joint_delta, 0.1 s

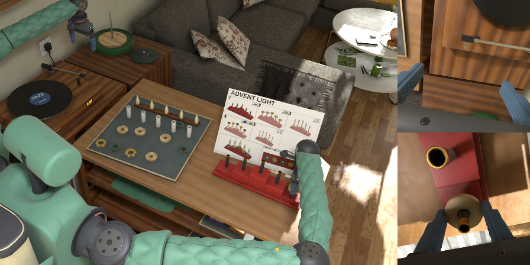R joints 112 71 -117 94 -84 83 -71, 756 -599 82, 0 0 -100, 100 3 0, 50. L joints 110 57 -97 76 98 -102 20, 859 544 290, 0 0 -100, 0 100 0, 110. Torso joints 494. Camera -398 -708 1361, 66 32 -69, 49 -87 6

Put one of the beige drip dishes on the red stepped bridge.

R481501500501493481501491
